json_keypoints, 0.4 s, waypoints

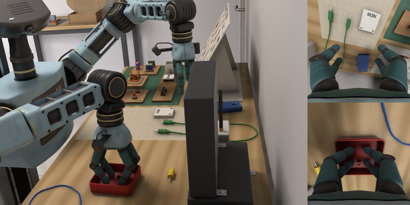R 385 -234 21, 0 -11 -99, -100 3 -1, 20, tips 19 -18 131, 19 18 131, -19 19 131, -19 -19 131. L 497 138 113, 0 0 -100, -28 96 0, 85, tips 19 50 131, 19 -51 131, -19 -50 131, -19 50 131. Base. Camera 679 -940 517, -24 89 -39, 97 22 -9
{"right": {"points": [384.4, -221.1, 140.3, 404.6, -234.4, 21.1, 364.7, -233.1, 20.9], "thumb": [18.6, -18.0, 131.2], "index": [18.6, 18.1, 131.2], "middle": [-18.6, 19.4, 130.7], "ring": [-18.6, -19.5, 130.9]}, "left": {"points": [496.7, 137.3, 232.9, 482.2, 188.1, 113.0, 512.0, 87.4, 112.7], "thumb": [18.9, 50.5, 130.9], "index": [18.6, -50.7, 130.8], "middle": [-18.6, -50.4, 131.0], "ring": [-18.6, 50.5, 131.0]}, "base": [0.0, 0.0, 0.000]}

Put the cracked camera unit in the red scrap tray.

{"right": {"points": [384.6, -218.2, 166.1, 404.8, -231.6, 46.9, 365.1, -230.3, 46.7], "thumb": [18.6, -17.9, 131.4], "index": [18.6, 18.0, 131.4], "middle": [-18.6, 19.3, 130.7], "ring": [-18.6, -18.2, 130.9]}, "left": {"points": [496.6, 137.2, 232.9, 482.2, 187.9, 113.0, 512.0, 87.3, 112.8], "thumb": [18.8, 51.0, 130.9], "index": [18.6, -50.8, 130.7], "middle": [-18.6, -51.0, 130.9], "ring": [-18.6, 50.9, 131.0]}, "base": [0.0, -0.1, 0.000]}
